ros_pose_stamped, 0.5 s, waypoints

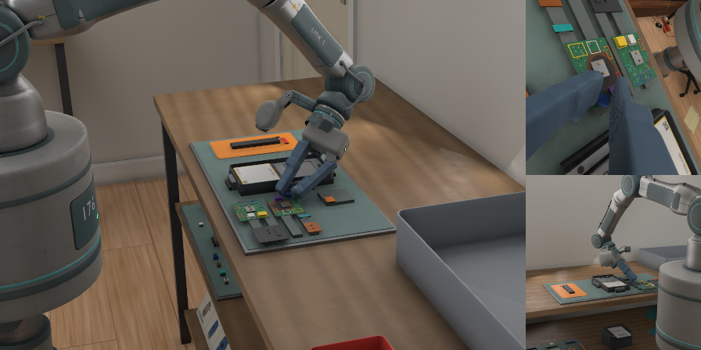R 501 161 38, -51 -56 -66, -86 40 32, 14. Base. Camera 574 -1356 706, -7 92 -39, 100 6 -4
pose: {position: {x: 0.5006, y: 0.1611, z: 0.0382}, orientation: {x: 0.542, y: -0.731, z: 0.079, w: 0.406}}
gripper: {position: 0.0136}
base: {forward: 0.0000, left: 0.0000, turn_left: 0.000}

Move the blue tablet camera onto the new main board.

pose: {position: {x: 0.5013, y: 0.1595, z: 0.0372}, orientation: {x: 0.544, y: -0.730, z: 0.080, w: 0.406}}
gripper: {position: 0.0096}
base: {forward: 0.0000, left: 0.0001, turn_left: 0.000}
